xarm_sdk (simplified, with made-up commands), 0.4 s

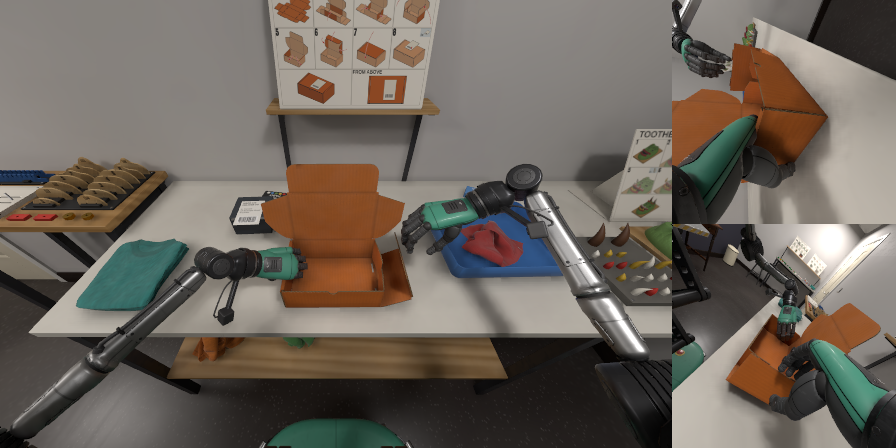R 458 -193 143, 0 24 -97, -1 97 24, 36, tips 15 20 124, 21 71 126, 4 72 125, -12 72 121, -27 74 110. L 480 123 20, 55 -3 -83, 0 100 -3, 12, tips 15 -33 124, 21 -60 125, 4 -60 125, -13 -60 121, -27 -63 110. Base. Head 0 38. Camera 125 0 535, 73 0 -69, 0 -100 0
right.set_servo_cartesian([458.4, -192.7, 143.1, 166.1, -0.1, -179.7])
right.set_gripper_position(322)
right.move_thumb(15.1, 19.9, 124.4)
right.move_index(21.1, 71.1, 125.6)
right.move_middle(4.1, 71.5, 125.1)
right.move_ring(-12.5, 72.4, 121.4)
right.move_little(-27.0, 73.8, 109.6)
left.set_servo_cartesian([479.8, 122.8, 20.4, -177.6, 33.4, -178.8])
left.set_gripper_position(103)
left.move_thumb(15.1, -33.5, 124.5)
left.move_index(21.2, -60.3, 125.0)
left.move_middle(3.7, -60.0, 124.9)
left.move_ring(-12.5, -60.4, 121.4)
left.move_little(-27.4, -62.9, 109.5)
base.move(0.0, 0.0, 0.0)
head.move(0.0, 38.2)

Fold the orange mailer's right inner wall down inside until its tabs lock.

right.set_servo_cartesian([461.6, -207.2, 92.0, 159.1, -0.1, -179.6])
right.set_gripper_position(309)
right.move_thumb(15.2, 22.1, 124.5)
right.move_index(21.0, 71.2, 125.6)
right.move_middle(4.0, 71.4, 124.9)
right.move_ring(-12.2, 72.1, 121.4)
right.move_little(-27.0, 73.6, 109.6)
left.set_servo_cartesian([480.1, 122.9, 15.3, -178.0, 33.8, -179.0])
left.set_gripper_position(100)
left.move_thumb(15.4, -34.0, 124.0)
left.move_index(21.1, -60.4, 125.0)
left.move_middle(3.7, -60.1, 124.9)
left.move_ring(-12.5, -60.3, 121.4)
left.move_little(-27.4, -63.1, 109.5)
head.move(0.0, 38.1)
